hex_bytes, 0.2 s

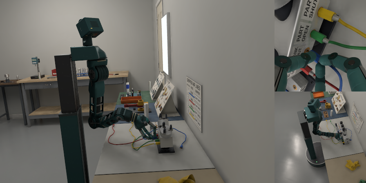R 60 575 1366, 54 84 0, -83 54 14, 8, tips 0 -18 152, 7 4 148, -10 6 150. Base. Camera 646, -1 20 98, 100 6 0

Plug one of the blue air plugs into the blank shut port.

7F97B882D800800800FFF800800800800800800800800800800800800
